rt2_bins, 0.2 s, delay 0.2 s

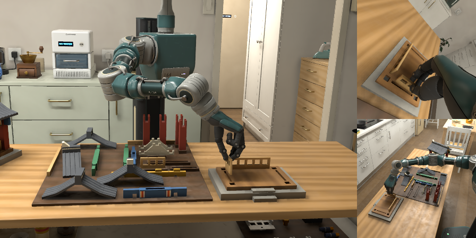R 696 -151 94, 12 -1 -99, 39 92 4, 1, tips 15 39 124, 24 56 125, 5 54 125, -10 43 56, -22 42 51. Base. Camera 1538 -848 480, -82 51 -25, 52 85 3

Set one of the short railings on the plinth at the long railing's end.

0 128 128 128 128 128 128 255 127 127 128 128 128 128 128 128 128 128 128 128 128 128 128 128 128 128
